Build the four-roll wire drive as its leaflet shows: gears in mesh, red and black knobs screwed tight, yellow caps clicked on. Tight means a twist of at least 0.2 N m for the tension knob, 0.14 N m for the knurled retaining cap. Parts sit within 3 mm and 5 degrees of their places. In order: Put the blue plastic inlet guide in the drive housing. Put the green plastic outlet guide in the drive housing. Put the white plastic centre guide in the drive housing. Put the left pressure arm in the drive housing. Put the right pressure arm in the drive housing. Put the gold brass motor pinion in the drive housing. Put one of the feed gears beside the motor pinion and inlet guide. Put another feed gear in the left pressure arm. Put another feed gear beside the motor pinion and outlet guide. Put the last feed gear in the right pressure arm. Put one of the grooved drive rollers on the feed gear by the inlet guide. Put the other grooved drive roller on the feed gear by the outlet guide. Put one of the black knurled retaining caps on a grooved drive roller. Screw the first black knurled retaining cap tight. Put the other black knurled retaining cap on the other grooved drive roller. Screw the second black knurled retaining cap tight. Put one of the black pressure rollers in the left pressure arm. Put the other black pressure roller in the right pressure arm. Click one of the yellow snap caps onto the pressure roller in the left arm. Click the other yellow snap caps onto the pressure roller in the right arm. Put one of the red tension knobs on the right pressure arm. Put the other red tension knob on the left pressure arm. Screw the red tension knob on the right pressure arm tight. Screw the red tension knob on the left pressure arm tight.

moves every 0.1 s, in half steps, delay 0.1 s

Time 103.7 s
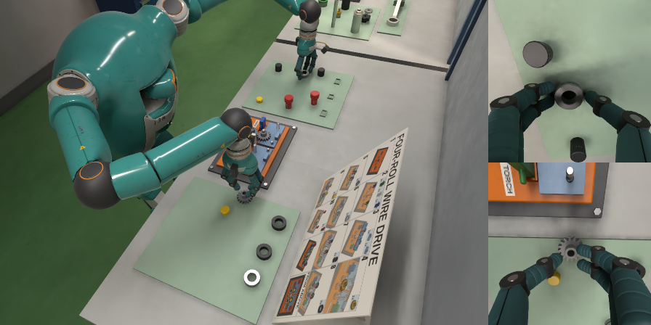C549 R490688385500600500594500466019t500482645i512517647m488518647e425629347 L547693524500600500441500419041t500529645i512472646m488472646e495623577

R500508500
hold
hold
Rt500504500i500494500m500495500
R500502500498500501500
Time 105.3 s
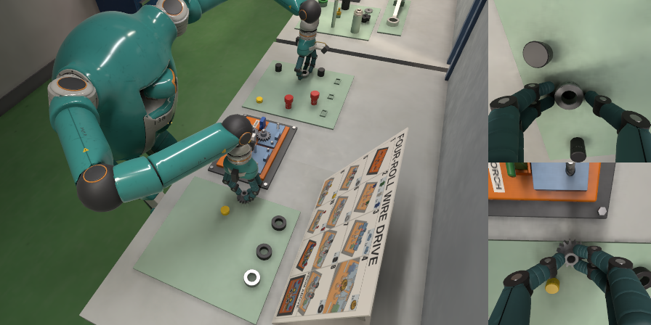C549 R490691385500600499594500466010t500486645i512513646m488513646e426629347 L547693524500600500441500419041t500529645i512472646m488472646e495623577

R500464500
R502438504
R503420512500496500500
R511426545500488500500
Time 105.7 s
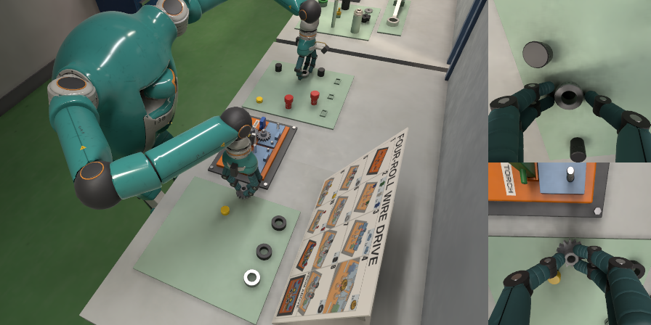C549 R490681385500600499594500466010t500486645i512513646m488513646e426624348 L547693524500600500441500419041t500529645i512472646m488471646e495623577

R517446582500480500500e552474537
R524472603501474502500e566484548 Lm500501500
R524492609501472502500e569496555
R524502609500476500500e567502561
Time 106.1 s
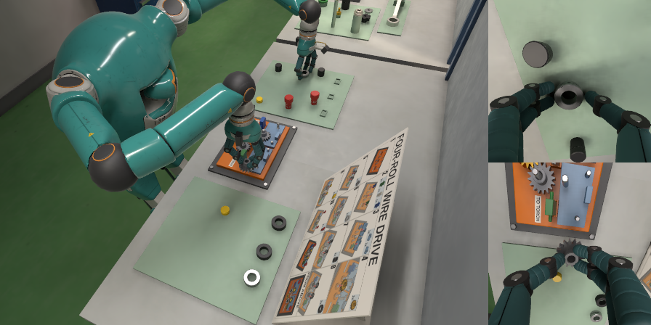C549 R495671406499600500599501484009t500486645i512513646m488513646e439621357 L547693524500600500441500419041t500530645i512472646m488472646e495623577

R522504599500480500500e557502558
R515514572502488499500 L500502500
R508522540502494499500
R504518514 Lm500499500
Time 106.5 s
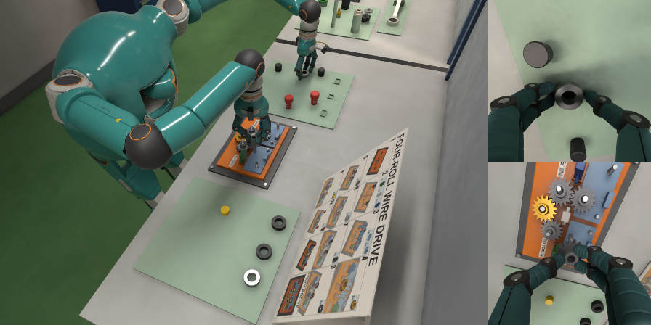C549 R498674422500600500600500495009t500486645i512513646m488513646e449623367 L547693524500600500441500419041t500530645i512472646m488472646e495623577

hold
R500500500 Li500499501
hold
hold
R500502500500498500500
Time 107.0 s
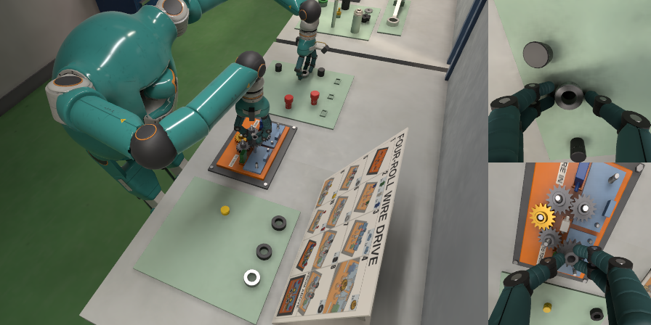C549 R498675423500600500600500495009t500486645i512513646m488513646e449623367 L547693524500600500441500419041t500529645i512472647m488471646e495623577

R497506499500496500500
R497510499
R500514500
R501522502
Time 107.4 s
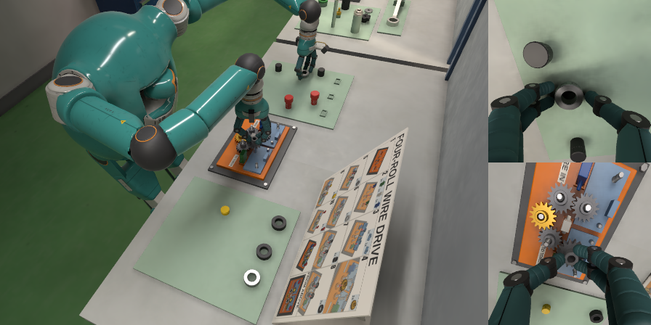C549 R498677423500600500600500497009t500486645i512513646m488513646e449624367 L547693524500600500441500419041t500529645i512472647m488471646e495623577

R500528500
R500526500
R500518500
R500518500
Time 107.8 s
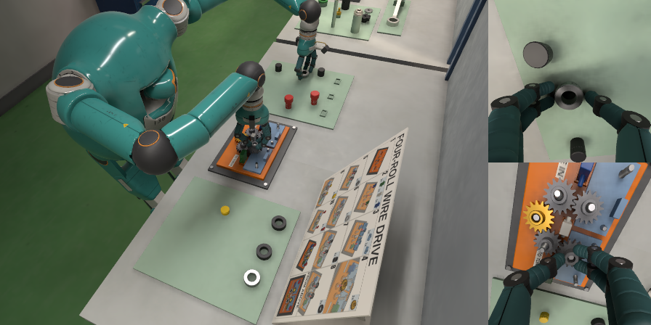C549 R498683423500600500600500497009t500486645i512513646m488513646e449627367 L547693524500600500441500419041t500529645i512472647m488471646e495623577

R500518500
R500512500
hold
hold
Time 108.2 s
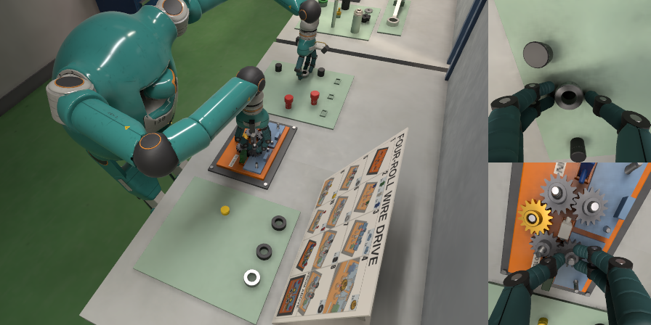C549 R498685423500600500600500497009t500486645i512513646m488513646e449629367 L547693524500600500441500419041t500529645i512472647m488471646e495623577

Rt500509496i500492497m500494497 Lt500496500i500504500m500504500
Rt500503499i500497499m500498499 L500500500i500505500
R501498502t500499500i500501500m500501500 Lt500496500i500505500m500504500
R500494500t500498500i500502500m500502500 Lt500496500i500505500m500504500
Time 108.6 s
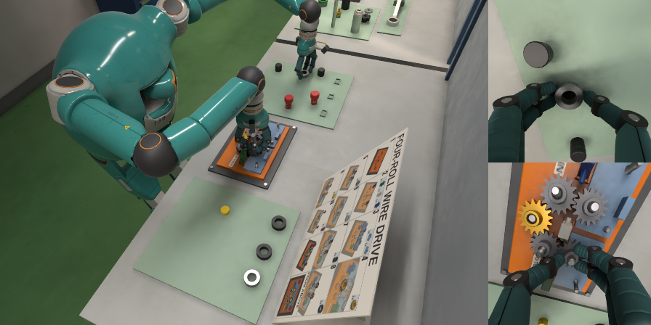C549 R498685423500600500600500497012t500485645i512514647m488513646e449629367 L547693524500600500441500419034t500526645i512475647m488474646e495623577

R500480500t500497500i500503500m500503500 Lt500501500i500505500m500499500
R500464496t500497500i500504500m500504500 Li500502500m500499500
R500442478500498500500 Lt500495499i500503499m500504499
R498430453500496500500 Lt500489497i500506498m500508498
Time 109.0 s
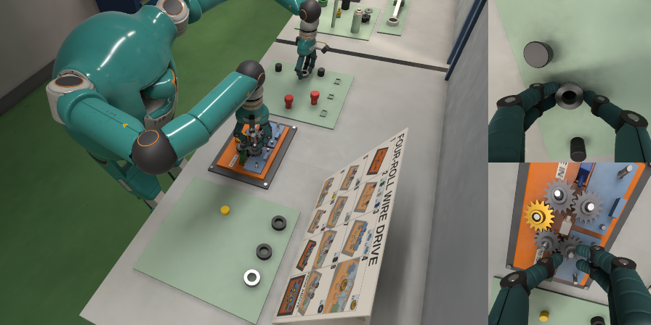C549 R498678421500600500600500497019t500481645i512518647m488517646e448625366 L547693524500600500441500419034t500527645i512477647m488475646e495623577

R498446418500492500500t500499500e459468461 Lt500492498i500505498m500506499
R497476390500488500500t500499500i500501500m500501500e449484450 Lt500492498i500507498m500506499
R495494376500484500500e443494448 Lt500491498m500507499
R495500374498482501500 L499496498i500508498m500507498
